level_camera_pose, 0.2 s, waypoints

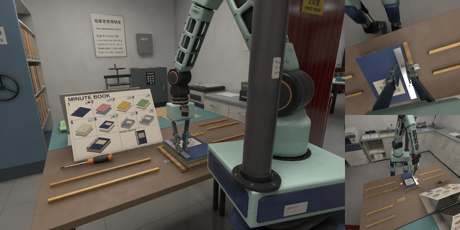R 26 337 734, 1 100 0, -91 1 -42, 19. Base. Camera 411, -1 27 96, 100 3 0
R506584433501600500409501458019 B500500500

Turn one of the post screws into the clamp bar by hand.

R506584433501600499438500421019
